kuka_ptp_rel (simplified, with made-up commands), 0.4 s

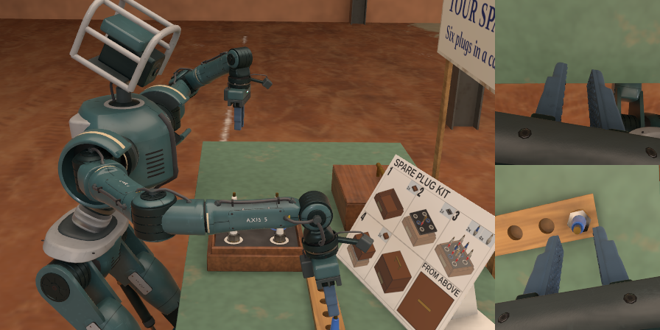R joints 94 47 -91 61 92 -82 0, 613 -377 109, 20 5 -98, 24 -97 0, 31. L joints 92 100 -57 132 114 -116 37, 234 391 210, 0 0 -100, 1 -100 0, 22. Torso joints 299. Base. Camera 698 -1513 841, -21 91 -36, 97 23 1

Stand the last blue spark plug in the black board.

R: PTP_REL {A1 -2.88, A2 -1.65, A3 -2.26, A4 -2.52, A5 0.77, A6 4.30, A7 -0.44}
L: PTP_REL {A1 0.00, A2 0.12, A3 -0.04, A4 0.05, A5 -0.02, A6 0.07, A7 -0.08}
